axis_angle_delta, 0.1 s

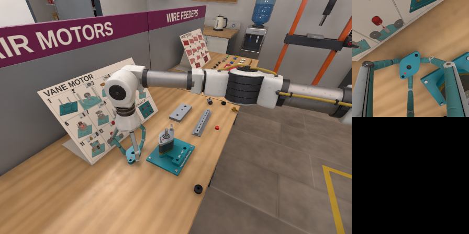R 748 -109 862, 0 0 -100, -94 -35 0, 58, tips 0 -36 199, 30 17 199, -29 17 199. Base. Camera 442 228 1377, 29 -74 -61, -92 -40 4

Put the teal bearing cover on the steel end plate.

position: 0.0 -0.1 1.6; gripper: 4.2; thumb: 0.0 1.1 -0.2; index: -1.1 -1.0 -0.3; middle: 1.1 -1.0 -0.3
base: 0.0 0.0 0.0
